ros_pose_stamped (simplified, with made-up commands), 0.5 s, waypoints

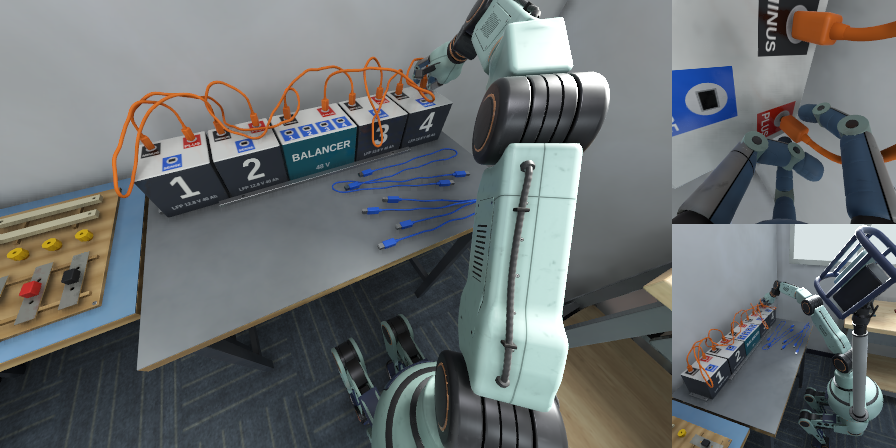R 670 -385 140, 64 -14 -76, 67 -37 64, 38, tips 0 28 102, 24 12 147, -22 14 147. Base. Camera 87 180 448, 54 -24 -81, -41 -91 0
pose: {position: {x: 0.6699, y: -0.3851, z: 0.1402}, orientation: {x: 0.789, y: 0.504, z: 0.249, w: 0.245}}
gripper: {position: 0.0381}
thumb: {thumb_x: 0.0000, thumb_y: 0.0281, thumb_z: 0.1022}
index: {index_x: 0.0238, index_y: 0.0121, index_z: 0.1472}
middle: {middle_x: -0.0223, middle_y: 0.0138, middle_z: 0.1471}
base: {forward: 0.0000, left: 0.0000, turn_left: 0.000}

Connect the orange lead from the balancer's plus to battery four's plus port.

pose: {position: {x: 0.6719, y: -0.3856, z: 0.1565}, orientation: {x: 0.761, y: 0.548, z: 0.231, w: 0.259}}
gripper: {position: 0.0385}
thumb: {thumb_x: 0.0000, thumb_y: 0.0280, thumb_z: 0.1015}
index: {index_x: 0.0234, index_y: 0.0132, index_z: 0.1471}
middle: {middle_x: -0.0225, middle_y: 0.0135, middle_z: 0.1470}
